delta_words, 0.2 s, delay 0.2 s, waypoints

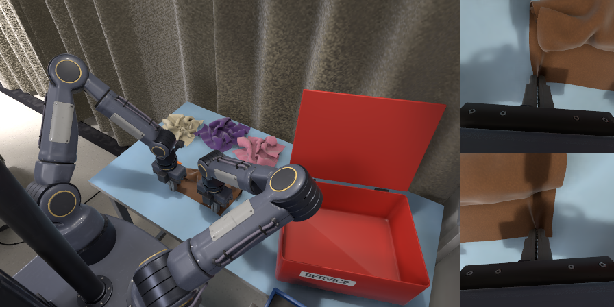R -50 851 565, 0 100 0, 83 0 -55, 2. L -208 854 658, 0 100 0, 88 0 -47, 2. Base. Camera 868, 0 72 70, 100 0 0

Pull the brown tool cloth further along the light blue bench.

R up 15 away 5 tipaway 0 close 2 L up 15 away 5 cw 4 close 2 B500500500
